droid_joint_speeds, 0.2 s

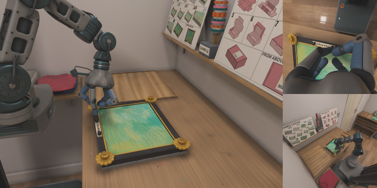R joints 77 -108 19 117 19 63 -39, 349 -83 87, -21 -30 -93, 54 76 -36, 2, tips 0 0 158, 21 0 124, 0 21 124, -20 0 124. Torso joints 559. Base. Camera 341 -844 520, 21 87 -44, 97 -23 1

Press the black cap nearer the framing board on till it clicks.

[-0.07, 0.13, 0.31, -0.13, -0.08, 0.04, 0.37, 0.98, 0.000, 0.000, 0.000, 0.000, 0.000, 0.000, 0.000, 0.000, 0.000, 0.000, 0.000, 0.000, 0.000, 0.000, 0.000, 0.00]
